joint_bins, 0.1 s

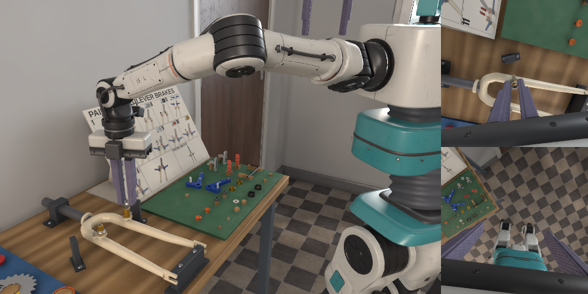R joints 150 -8 -115 61 -24 98 -120, 365 73 470, 0 0 -100, 0 -100 0, 128. L joints 57 112 -86 77 109 -68 -66, 177 722 101, 0 0 -100, -47 -88 0, 16. Torso joints 387. Base. Camera -550 754 513, 87 -32 -37, -34 -94 1

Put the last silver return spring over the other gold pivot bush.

128 128 128 128 128 128 128 255 128 128 127 128 129 129 127 0 128 128 128 128
